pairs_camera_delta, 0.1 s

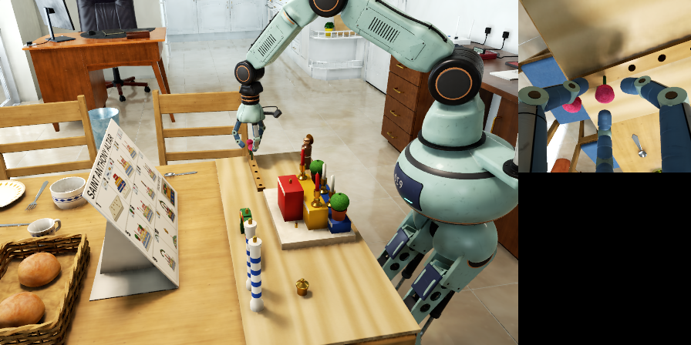R -26 -96 1417, 2 88 47, -65 36 -67, 44, tips 0 -30 146, 25 15 146, -26 15 146. Base. Camera 663, -2 -88 -47

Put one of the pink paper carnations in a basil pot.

position x=+0 y=+6 z=+3 rotation rx=+0.1 ry=-0.1 rz=+0.1 grip=-4 thumb thumb_x=+0 thumb_y=+1 thumb_z=+1 index index_x=-2 index_y=-1 index_z=+0 middle middle_x=+1 middle_y=+0 middle_z=+1
